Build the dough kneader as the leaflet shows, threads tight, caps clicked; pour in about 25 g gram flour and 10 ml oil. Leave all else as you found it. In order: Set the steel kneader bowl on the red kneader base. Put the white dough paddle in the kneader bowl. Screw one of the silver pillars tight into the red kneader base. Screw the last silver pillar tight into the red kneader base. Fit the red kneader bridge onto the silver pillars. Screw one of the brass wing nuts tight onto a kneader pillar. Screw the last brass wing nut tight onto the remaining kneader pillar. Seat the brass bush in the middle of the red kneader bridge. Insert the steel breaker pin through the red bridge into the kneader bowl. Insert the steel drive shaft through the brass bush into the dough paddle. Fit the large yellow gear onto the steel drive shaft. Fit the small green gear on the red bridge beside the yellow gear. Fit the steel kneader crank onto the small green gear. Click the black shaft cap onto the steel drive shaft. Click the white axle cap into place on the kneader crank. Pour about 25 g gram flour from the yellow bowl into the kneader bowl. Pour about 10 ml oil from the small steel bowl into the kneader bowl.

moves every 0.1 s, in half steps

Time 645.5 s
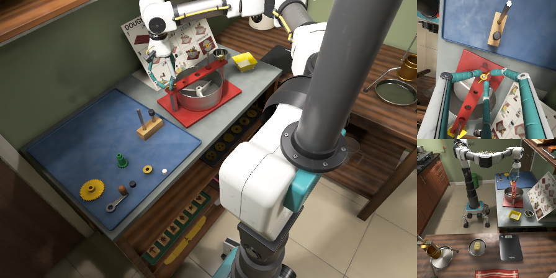C552 R451677458500600499443500582024t500482699i516509700m484509700e543597453

R501502504500592500500
R503498503500604500500e504500501
R504496505500606500500
R504496505500606500500
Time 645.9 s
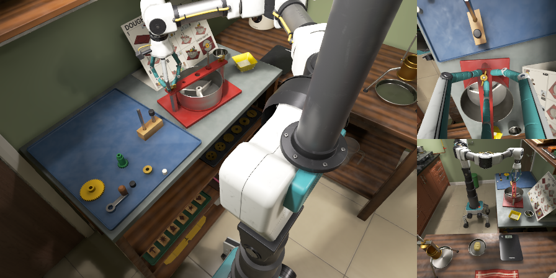C552 R451677459499600499494501600024t500482699i516509700m484509700e543598453

R505496503500604500500
R507498502499600498500
R506498500500588500500e506500500
R504498501500572500500t500502500m496496500
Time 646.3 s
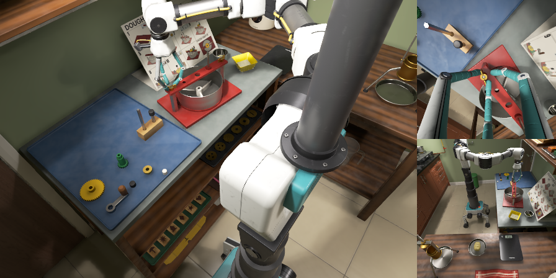C552 R452677460500600499549501587025t500479700i516509700m490514699e544598453

R502498499502550499500m494496501
R500498500502532499500t500505499m491496501
Rt500507499m486492502
R496498501502502499500t500508499m484491502
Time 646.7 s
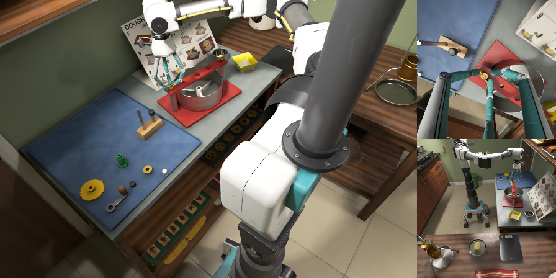C552 R453677460500600499567500574025t500477700i516509700m495516698e544598453

R494498500501464502500t500508498m482490502
R491498499501430502500t500509498m481489502
R492498496501432502500t500510498m480489502
R496498495502458499500
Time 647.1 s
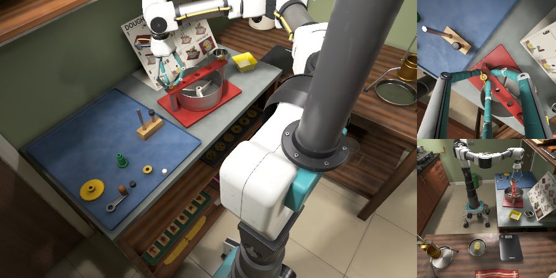C552 R452677460499600499544501590025t500480700i516509700m486512699e544598453

Rt500509498m485490501
R501498496m487490501
Rt500508497m487489501
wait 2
Rm488488501
Rt500502498i505503500m482491500
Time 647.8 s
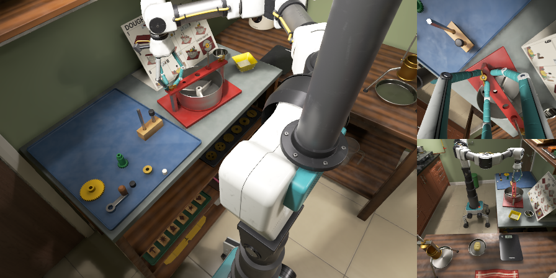C552 R452677460500600500537500593025t500481700i516509700m484511700e543598453

R501496496t500495498i510506500m476495500
R503494495t500494499m475496500
Rt500495499m475497500
R503486491t500496500m479496500
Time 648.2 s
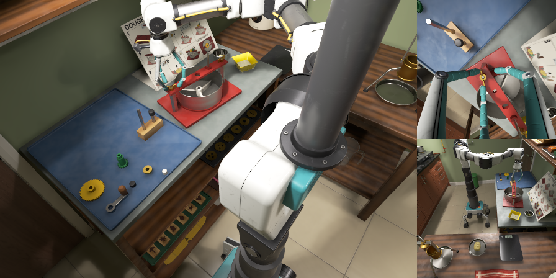C552 R452677460500600500538500593050t500474698i525515700m461507699e544598453

R501474496t500497501m506505500e504486501
R498462492500496500500m515507501
R495454478500490500500t500499501m515505500
R489462453500480500500
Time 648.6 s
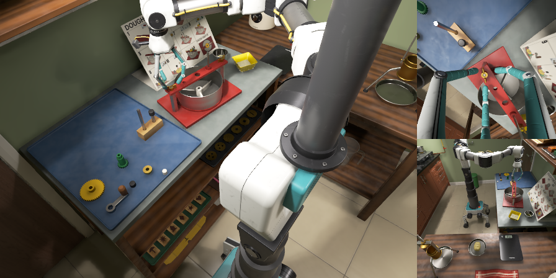C552 R452672459500600500536500593048t500471699i526515700m471515700e544596453

R482486422500466500500
R475512395500454500500
R472526377500444500500e467514496
R472532370500442500500e458512494
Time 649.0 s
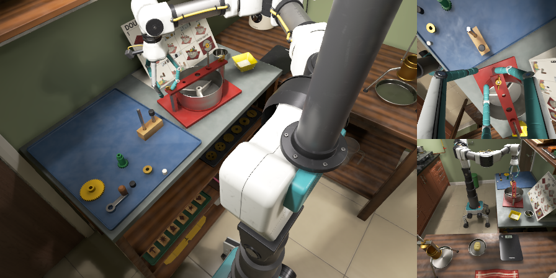C552 R448672445500600500514500599047t500470699i526515700m474515699e540596453

R471534367500440500500e451510492
R471538369500440500500
R469538369500440500500
R469538369500440500500
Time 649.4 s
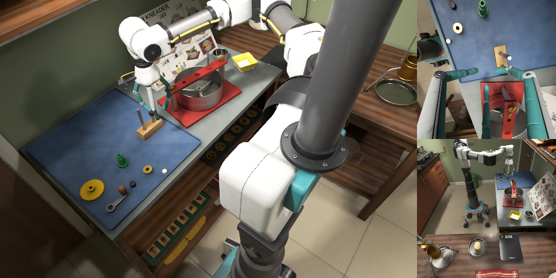C552 R443679423500600500479500598047t500470699i526515700m474515699e530598451

R471540369498440501500
R469542369498440501500
R472544370498440501500e423526470
R472546377500442500500
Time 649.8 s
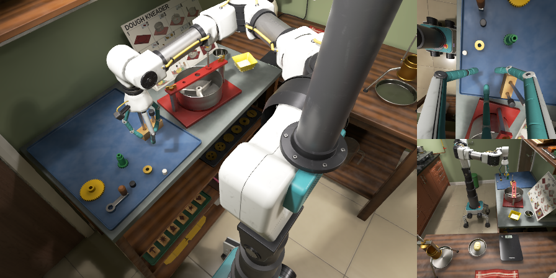C552 R438686402500600500447500585047t500470699i526515700m474515699e517603447

R475550386500448500500
R481550412500460500500
R489546445498476501500
R496536474499488503500
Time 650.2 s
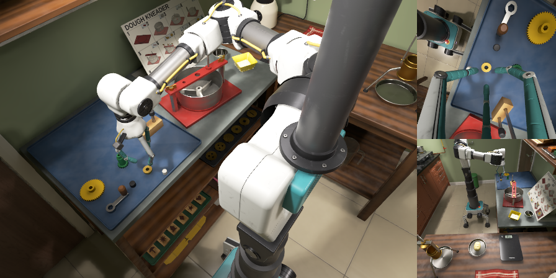C552 R434694386500600500427500569047t500470699i526515700m474515699e506608441

hold
R501510497
R501502497500500500500
hold
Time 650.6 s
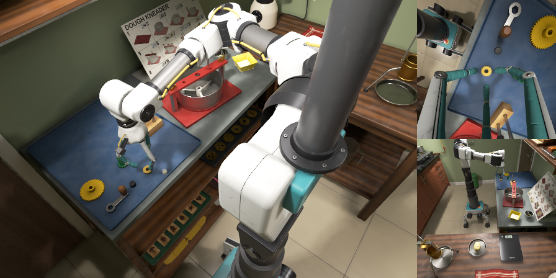C552 R434697385500600500426500567047t500470699i526515700m474515699e506610441

hold
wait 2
R499508498
R499520498
R501538496
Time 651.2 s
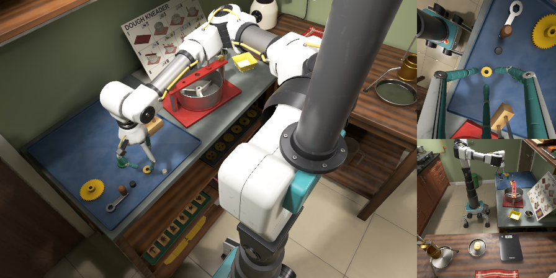C552 R434700385500600499426500567047t500470699i526515700m474515699e506611441

R501546496
R501544496
R501536497e501514497
hold
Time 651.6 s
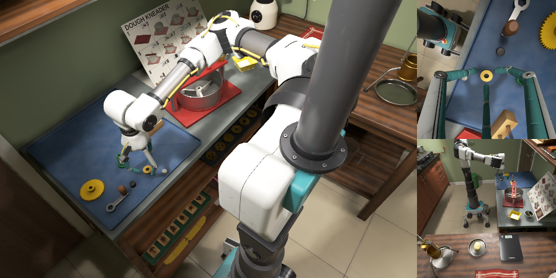C552 R434707385500600500426500567047t500470699i526515700m474515699e506615440

hold
hold
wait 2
Rt500505500i495497500m505497500
Rt500511500i490494500m510495500
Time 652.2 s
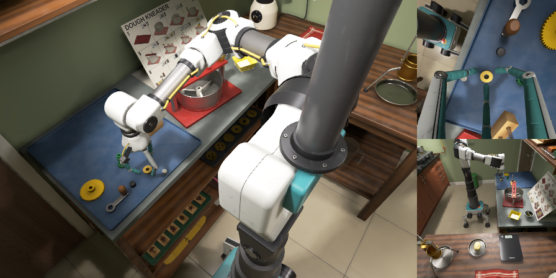C552 R434707385500600499426500567044t500472699i525514700m475514699e505615440

Rt500512500i490494500m510494500
Rt500504499i494497498m505497498
Rt500511496i484491494m516491494
Rt500521492i472484488m528484488
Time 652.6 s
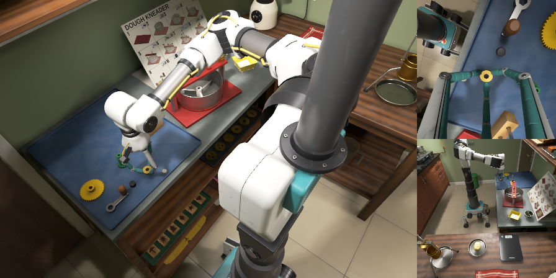C552 R434707385500600500426500567027t500480699i517510699m482510699e505615440

Rt500526490i467481485m533481485
hold
Rm531481485
Ri470479485
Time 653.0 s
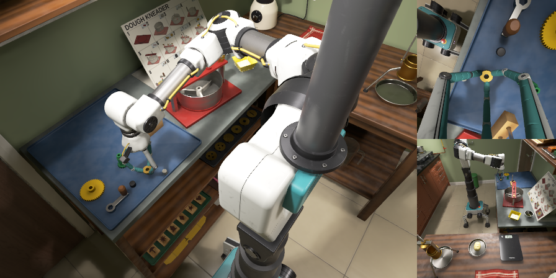C552 R434707385500600500426500567024t500482698i515510699m484510698e505615440

R499490498
R500476500
R507460517
R521448540
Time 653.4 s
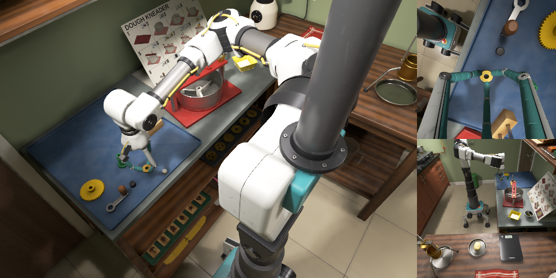C552 R434705386500600500426500567024t500482698i515510699m484510698e506613440

R533442571
R545442595
R553446613503500501500e598456545
R556448619
